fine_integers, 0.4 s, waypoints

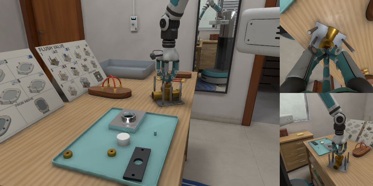R 609 -49 115, 0 0 -100, 62 -79 0, 13, tips 0 -13 147, 12 -4 146, 9 12 146, -9 12 146, -13 -4 146. Base. Camera -31 593 372, 75 -56 -35, -60 -80 -1
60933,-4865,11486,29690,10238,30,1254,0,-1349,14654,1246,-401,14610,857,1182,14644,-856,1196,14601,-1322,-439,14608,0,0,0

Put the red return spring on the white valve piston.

60934,-4852,10964,29678,10234,48,47,0,-608,14276,144,-82,14000,115,170,13937,-229,216,14000,-304,32,14001,1,-3,0
